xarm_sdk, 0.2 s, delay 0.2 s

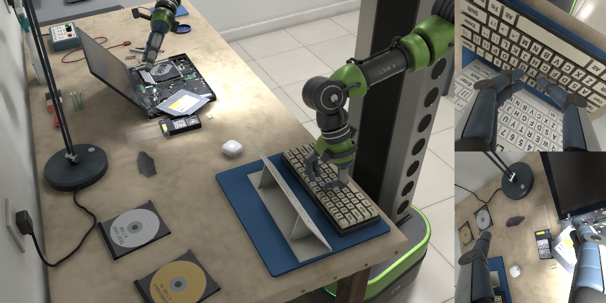R 508 -365 222, 56 7 -83, -39 -86 -33, 126, tips 0 -75 146, 12 74 147, -12 74 147. L 352 163 63, 4 -25 -97, -14 96 -25, 21, tips 0 20 146, 12 -18 147, -12 -18 146. Base. Camera 943 698 824, -41 -65 -64, -81 58 -7
right.set_servo_cartesian([508.3, -364.9, 221.8, -158.1, -26.9, -34.9])
right.set_gripper_position(850)
right.move_thumb(0.0, -74.8, 145.6)
right.move_index(11.5, 73.6, 146.7)
right.move_middle(-11.5, 73.6, 146.7)
left.set_servo_cartesian([351.5, 163.2, 62.9, -165.6, 0.3, -171.4])
left.set_gripper_position(138)
left.move_thumb(0.0, 19.6, 145.8)
left.move_index(11.5, -18.3, 147.0)
left.move_middle(-11.5, -17.7, 146.1)
base.move(0.0, 0.0, 0.0)

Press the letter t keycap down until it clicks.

right.set_servo_cartesian([508.4, -365.1, 222.0, -158.1, -27.0, -34.9])
left.set_servo_cartesian([331.3, 154.9, 103.4, -162.9, 14.4, -169.5])
left.move_thumb(0.0, 19.5, 145.6)
left.move_index(11.5, -18.9, 147.4)
left.move_middle(-11.5, -17.8, 146.1)
base.move(0.2, -0.1, 0.0)
